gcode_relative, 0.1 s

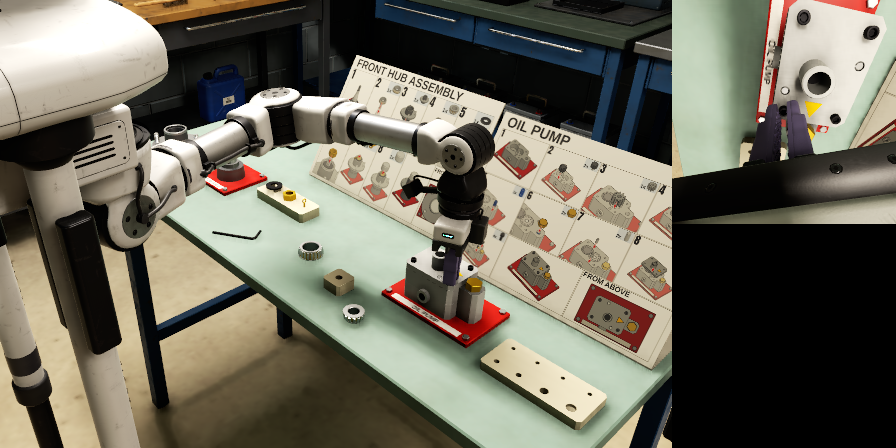R 646 -308 94, 0 0 -100, 94 33 0, 8. Base. Camera -131 -783 717, 62 59 -51, 69 -72 1

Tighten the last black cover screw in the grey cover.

G91 G1 X0.0 Y0.0 Z0.0 A0.0 B0.0 C0.0 S23.4
